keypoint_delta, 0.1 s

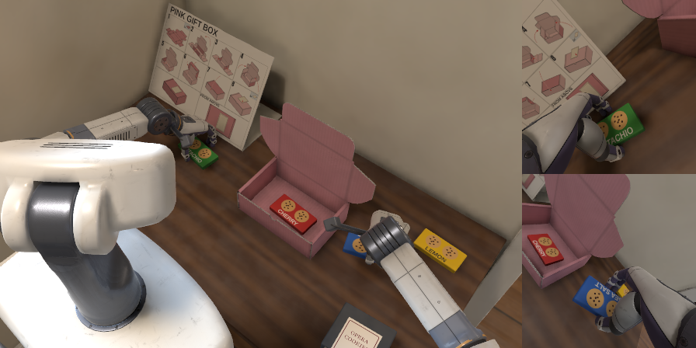R 232 971 557, 0 100 0, 36 0 93, 52, tips 15 12 124, 24 80 126, 6 79 125, -10 43 56, -22 42 50. L -187 1091 938, 0 100 -1, -73 0 -69, 69, tips 15 -5 125, 24 -90 126, 6 -89 125, -10 -40 65, -21 -39 59. Base. Camera 1866, -1 79 61, 100 1 0

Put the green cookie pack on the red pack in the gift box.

R500500500505499514495500487t500511499i499494499m500493499r500500500l500500500 L500500500509500509491500492t500493500i500509500m500510500r500500501l500500501 B500500500
